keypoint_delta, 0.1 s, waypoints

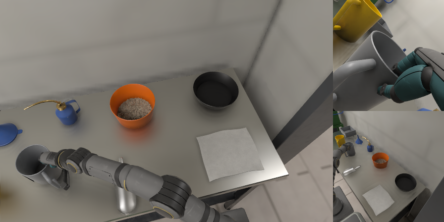R -423 840 305, -32 94 11, -89 -34 30, 0, tips 11 34 104, 18 42 105, 4 45 105. Camera 963, 0 84 54, 100 0 0

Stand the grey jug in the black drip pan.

R500496500504502499496499501t507535478i497476486m501487493
